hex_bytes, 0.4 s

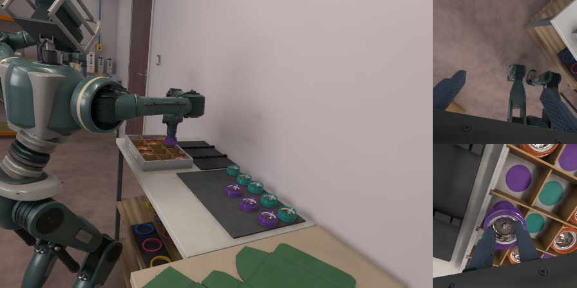R -165 406 1317, 0 100 0, -42 0 -91, 28. L -670 198 1382, 0 100 0, 90 0 -43, 110. Base. Camera 499, 4 30 95, 99 -15 0

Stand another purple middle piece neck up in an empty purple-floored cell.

8007FA834800800800B22800800800800800800000800800800
